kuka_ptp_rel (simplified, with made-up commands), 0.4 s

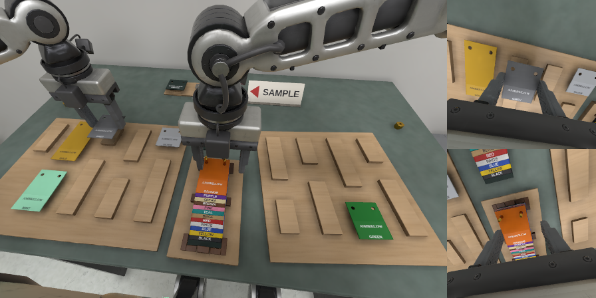R joints 108 9 -102 110 -75 75 -83, 315 35 75, -1 0 -100, 1 -100 0, 66. L joints 78 67 -74 109 88 -96 43, 410 313 63, 0 0 -100, 2 -100 0, 57. Torso joints 358. Base. Head 6 52. Camera 115 9 374, 62 7 -78, 11 -99 0

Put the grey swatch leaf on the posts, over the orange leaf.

R: PTP_REL {A1 2.10, A2 16.02, A3 -1.21, A4 12.20, A5 2.51, A6 1.36, A7 -5.93}
L: PTP_REL {A1 3.24, A2 -6.31, A3 0.23, A4 9.95, A5 3.41, A6 -2.85, A7 16.12}
L: GRIP(52.4)
SET_torso({t1 -1.4})
